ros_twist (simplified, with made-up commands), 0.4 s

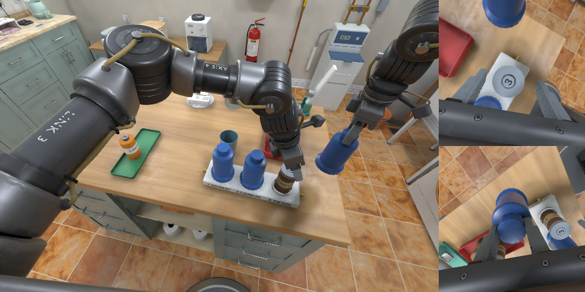R 535 -328 251, 0 0 -100, -88 48 0, 40. L 474 -185 175, 5 -42 -91, -99 -13 0, 80. Base. Head 5 49. Camera 128 5 636, 66 6 -75, 9 -100 0

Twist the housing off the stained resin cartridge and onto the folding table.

right_twist: {linear: {x: 0.006, y: -0.013, z: -0.193}, angular: {x: 0.00, y: -0.01, z: -0.18}}
right_gripper: {position: 0.030}
left_twist: {linear: {x: -0.001, y: -0.001, z: 0.000}, angular: {x: 0.00, y: 0.00, z: 0.00}}
left_gripper: {position: 0.080}
cmd_vel: {linear: {x: 0.000, y: 0.000}, angular: {z: 0.000}}
head: {pan: 0.00, tilt: 0.00}
